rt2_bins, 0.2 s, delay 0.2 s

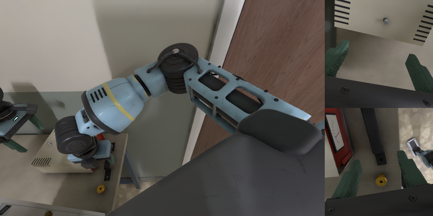R 409 43 85, 9 -4 -100, -40 -92 1, 56. L 608 242 138, -1 -1 -100, -87 50 1, 90. Base. Camera 121 -42 565, 61 -36 -70, -51 -86 0

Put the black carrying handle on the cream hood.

0 130 127 112 128 128 128 125 128 128 128 128 128 128 46 128 128 128
